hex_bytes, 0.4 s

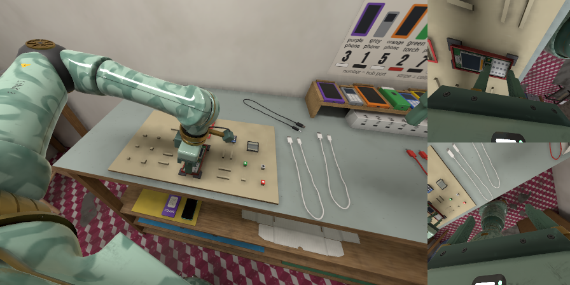R 341 141 156, 0 100 0, 88 0 -47, 110. L -69 400 288, -17 99 4, -18 0 -98, 37. Base. Head 28 47. Camera 438, 0 73 68, 100 0 0

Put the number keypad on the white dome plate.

8008008008008008000008F069075380087C824A3B800800800800800
